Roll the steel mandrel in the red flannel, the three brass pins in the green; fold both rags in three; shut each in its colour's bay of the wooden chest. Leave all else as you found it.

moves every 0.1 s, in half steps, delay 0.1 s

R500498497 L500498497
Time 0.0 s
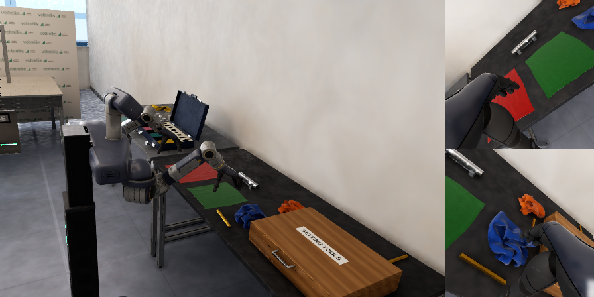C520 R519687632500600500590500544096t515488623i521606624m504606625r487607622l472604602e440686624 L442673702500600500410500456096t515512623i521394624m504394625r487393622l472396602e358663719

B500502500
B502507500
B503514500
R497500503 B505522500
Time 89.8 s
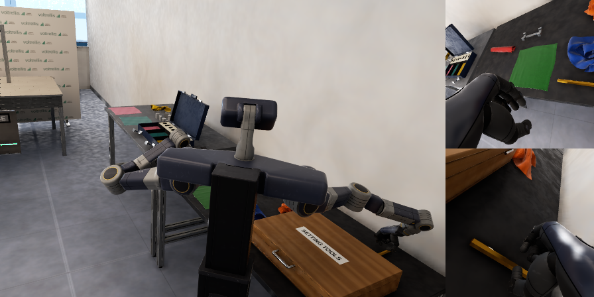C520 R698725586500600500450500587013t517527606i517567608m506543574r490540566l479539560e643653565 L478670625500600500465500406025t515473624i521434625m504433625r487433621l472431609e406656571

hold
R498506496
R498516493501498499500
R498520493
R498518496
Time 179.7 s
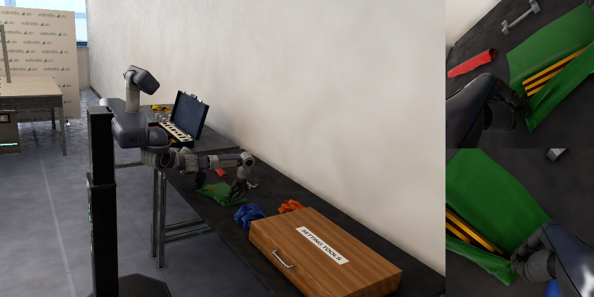C520 R528724679441574468554565554000t515541624i521551626m502547625r487547622l473549609e471674663 L485725710494600497426493434000t514454623i523451625m506450626r488453622l472451609e415694746

L515484510490514515500
L515488510488516513500t506476487
L516490512488516513500
L516492515488514513500t504494498i498505498m502503498r500498500
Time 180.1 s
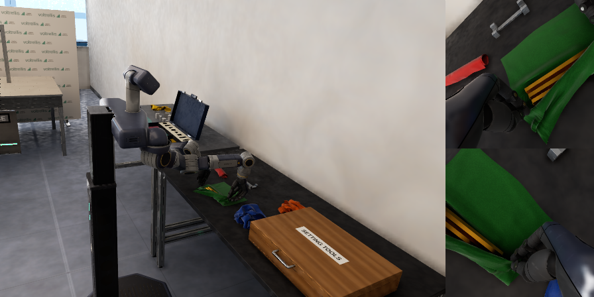C520 R528724679441574468554565554000t515541624i521551626m502547625r487547622l473549609e471674663 L488722712482598490420479444000t513451622i522453624m503451626r488453622l472451609e418691749

L518494513488514513500i498503498m502502498r500496500l501497500
L518496513488516513500i498504498
L518498513487516515500t504488495i498509496m501505497
L516500512485514514500t504488494i499510496m500505497
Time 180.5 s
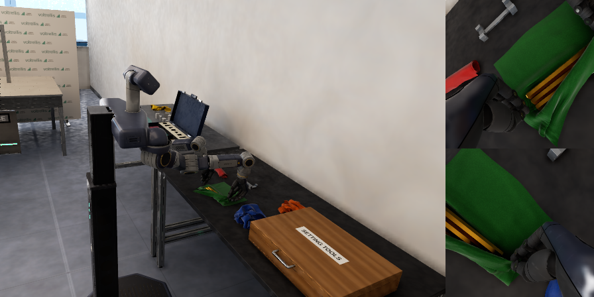C520 R528724679441574468554565554000t515541624i521551626m502547625r487547622l473549609e471674663 L492721715469594484417465456000t513452622i521450625m504449626r488449622l473448609e422687750

L518500510485512514500t502495497i500505498m500503498
L518502510485510514500t501504500i501500500m499501499e524478506
L516504512485510514500
L519504512487510515500
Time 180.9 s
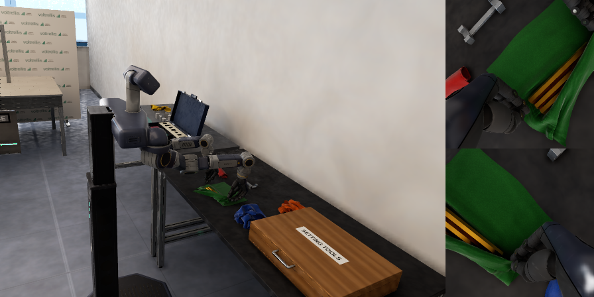C520 R528724679441574468554565554000t515541624i521551626m502547625r487547622l473549609e471674663 L495721718457587476418452469000t513453621i523450625m503449626r488449622l473448609e426683751

L520504510487510515500
L522506511487508515500m500500501
L522508511488504513500t501502500
L519508509491502510500
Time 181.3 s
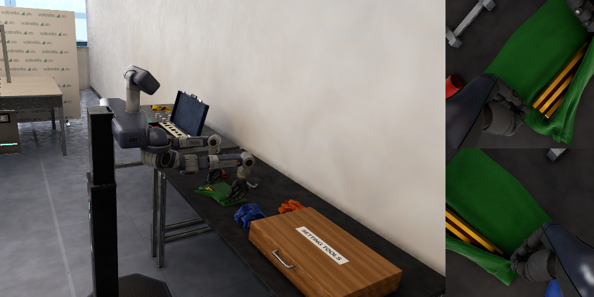C520 R528724679441574468554565554000t515541624i521551626m502547625r487547622l473549609e471674663 L500723720446579471423439480000t513454621i523450625m503449626r488449622l473448609e434679750

L513506506493502507500m500500499
hold
hold
L499500499
